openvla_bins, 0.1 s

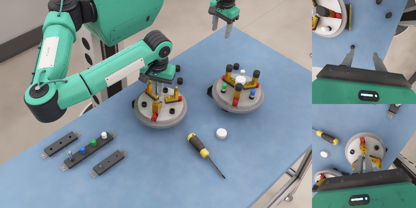R 5 -43 1301, 0 66 75, -95 -23 21, 8. L 257 -289 1484, 1 67 75, -66 -56 50, 56. Base. Camera 1116, 0 -66 -75

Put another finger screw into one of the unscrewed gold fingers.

128 131 132 128 128 128 0 128 128 128 128 128 128 129 128 128 128
